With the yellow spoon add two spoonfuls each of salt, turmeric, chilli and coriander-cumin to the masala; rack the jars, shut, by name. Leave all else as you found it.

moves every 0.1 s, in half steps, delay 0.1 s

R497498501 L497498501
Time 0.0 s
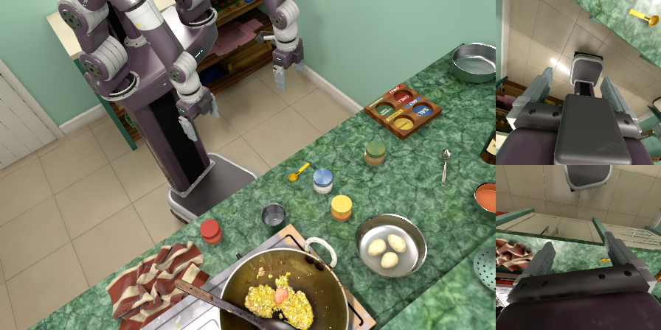C553 R429709447500600500561500579094e402588459 L499711490500600500439500420094e465598517

R499494502 L497494501
R499480502e500482500 L499480502e500482500
R497464501e501466498 L499464502e501466498
R497452501e498456499 L497452501e500456500
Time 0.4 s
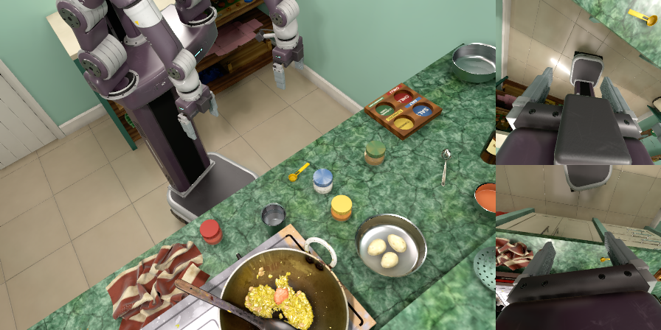C553 R429704447500600500561500579094e402584459 L499706490500600500439500420094e465594517

R497450501e495454502 L497448501e496454503
R499454502e497458501 L497452501e499458502
R499458502e500460500 L499458502e500460500
R500460500e503462499 L499462502e503462499
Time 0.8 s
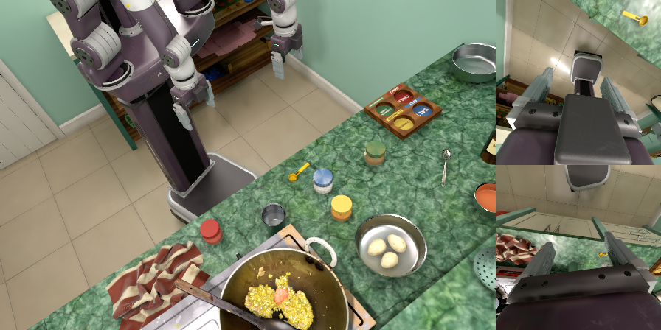C553 R429694447500600500561500579094e401575459 L498696490500600500439500420094e465584517

R498466499e506464497 L499466502e504464497
R497480501e512474495 L497478501e506474494
hold
hold
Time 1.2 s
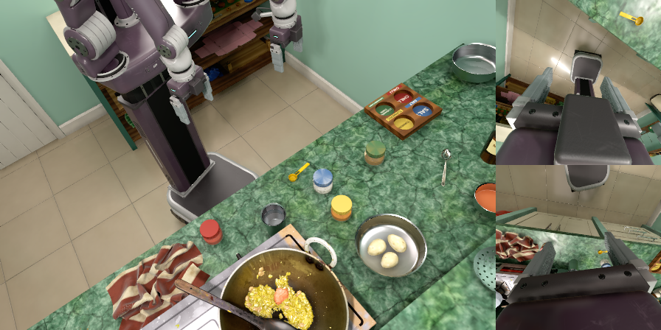C553 R429690447500600500561500579094e402569459 L499691490500600500439500420094e465579517

hold
hold
hold
B501498498
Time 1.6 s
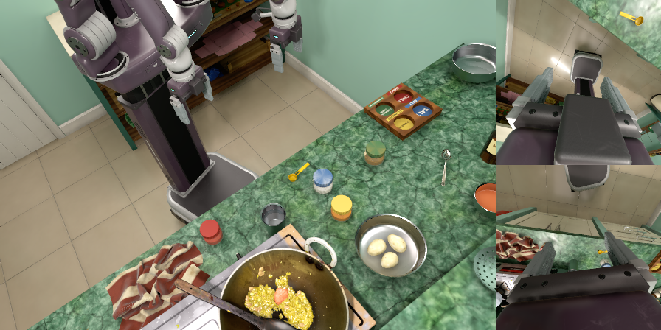C553 R429690447500600500561500579094e403569459 L498692490500600500439500420094e465578517

B505490493
B511479485
B517469477
B521460471
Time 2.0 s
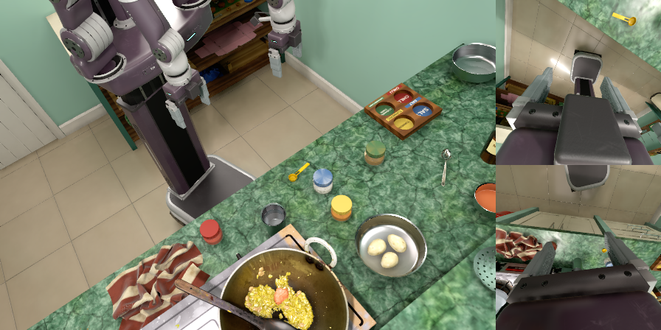C553 R425689437500600500564501577094e398569449 L496692478499600500436499423094e464578504

B524452466
B526447461
B528444459
B529443458
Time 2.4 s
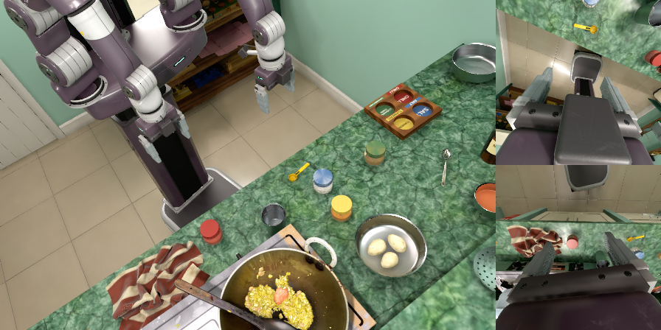C553 R409690407500600500572500569094e385569423 L485692439500600501428500431094e456578470

L498498504 B528444459
B526447461
B523453466
B520460471
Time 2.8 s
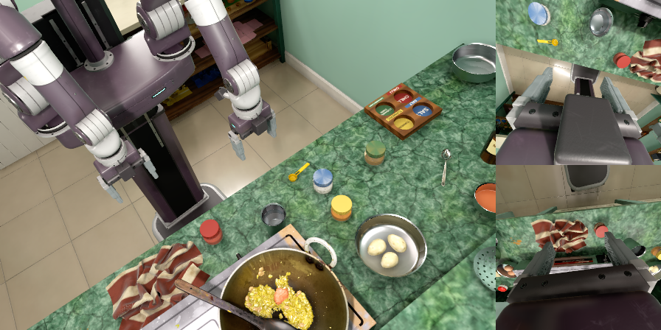C553 R390690378500600501580500560094e368569398 L469692402500600501420500440094e444578437

B516469477
B511480485
B505491493
hold
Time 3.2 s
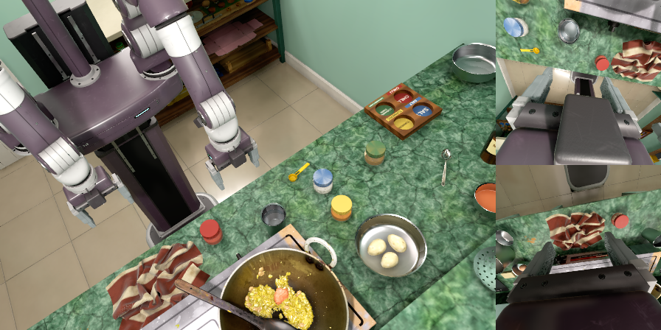C553 R380690368500600501583499556094e360569389 L460692387500600501417501444094e438578423

hold
hold
hold
hold
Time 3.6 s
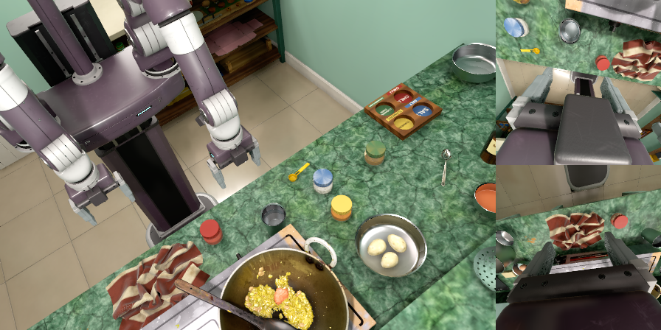C553 R382690369500600500583500556094e360569389 L461692388500600500417500444094e438579423

hold
Re492504507 Le501500498
hold
hold
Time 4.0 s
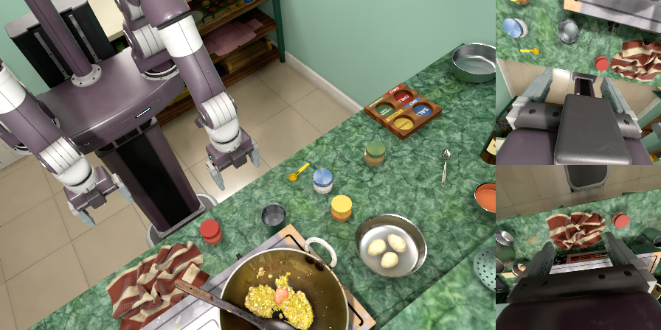C553 R381690368500600500583500556094e359570389 L461692388500600501417500444094e438578423

hold
R496504473490482493500 L501476503500502500500
R493510442481464485500 L508460507500506500500
R490512431472456485500 L524486515500514500500
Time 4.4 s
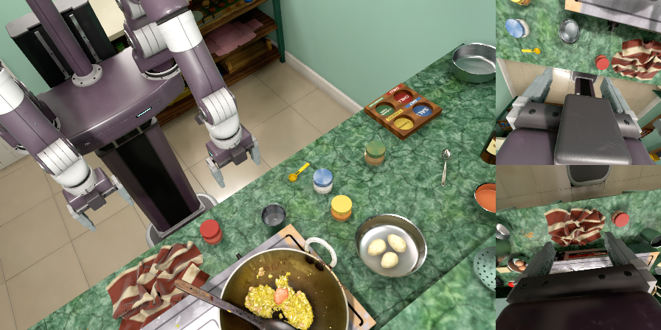C553 R381691364504600496577500563094e358570389 L462688388500600500416500445094e438577424

R490512426465452488500 L539524524501522498500
R494510424464448492500 L551544528501526498500
R491510416458444498500 L557552529500528500500
R487510406450442505500e481536481 L560556532500532500500e529522497
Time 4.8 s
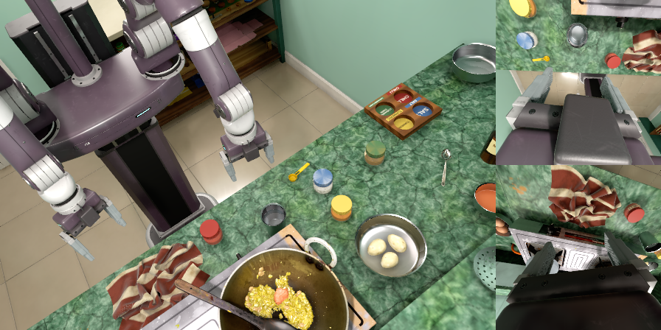C553 R380694346519595474545516588094e352577386 L472696394499600501407500462094e446582425

R481510401441438511500e506528439 L561560538499534497500e554550502
R475512386433434523500e501542435 L570570538498538499500e564560503
R482516383428434532500e497562442 L577578539500542500488e570566506
R481512388423438540500 L580576541499546497500
